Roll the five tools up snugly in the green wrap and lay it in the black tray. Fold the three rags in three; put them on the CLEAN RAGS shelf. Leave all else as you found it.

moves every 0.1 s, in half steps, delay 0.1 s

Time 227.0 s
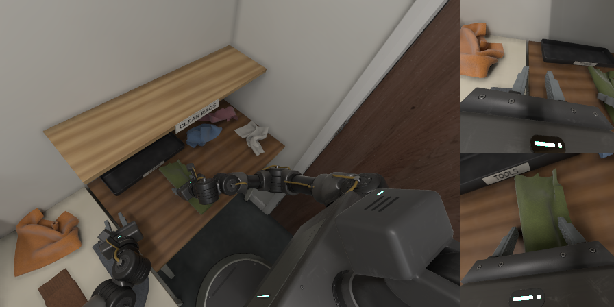C556 R473717352453575547571500571076e570693351 L422696306446543572580500560034e418644206

hold
R500500500500500500495
hold
R500500500500500500495
hold
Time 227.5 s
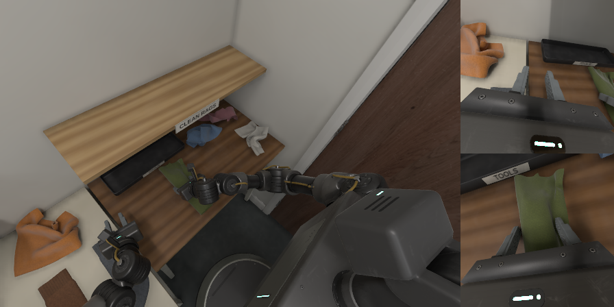C556 R473717352453575547571500571066e570694351 L422696306446543572580500560034e418644206

R500500500500500500495
hold
R500500500500500500495
hold
R500500500500500500497
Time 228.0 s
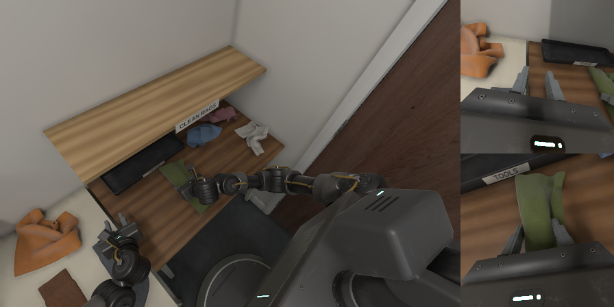C556 R473717352453575547571500571056e570693351 L422696306446543572580500560034e418644206

hold
R500500500500500500495
hold
R500500500500500500495
hold
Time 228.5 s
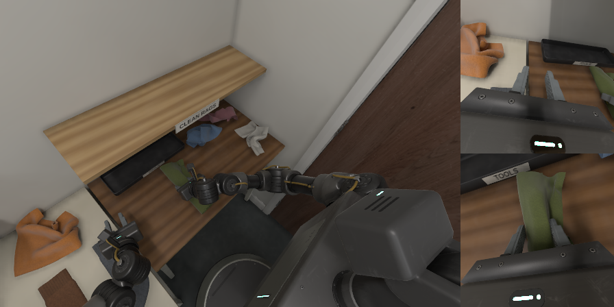C556 R473717352453575547571500571046e570693351 L422696306446543572580500560034e418644206

hold
hold
hold
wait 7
R500500500500500500495
hold
